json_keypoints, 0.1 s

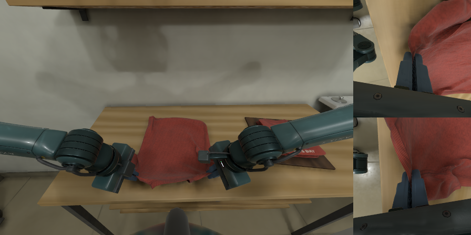R 341 -109 866, 23 25 -94, 91 27 30, 3. L 334 135 866, 25 -23 -94, 93 -21 30, 3. Base. Head 0 38. Camera 115 0 1267, 79 0 -61, 0 -100 0
{"right": {"points": [313.4, -139.1, 978.6, 330.7, -111.7, 862.6, 351.3, -105.5, 869.3]}, "left": {"points": [304.2, 162.7, 978.5, 344.8, 132.6, 869.1, 323.3, 137.5, 862.2]}, "base": [0.0, 0.0, 0.000], "head": [0.002, 0.662]}

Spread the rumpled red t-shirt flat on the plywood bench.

{"right": {"points": [298.0, -140.2, 960.0, 309.4, -112.1, 843.5, 328.2, -107.4, 848.2]}, "left": {"points": [289.8, 162.8, 960.9, 324.9, 132.6, 849.5, 300.3, 137.3, 843.4]}, "base": [0.1, 0.0, 0.000]}
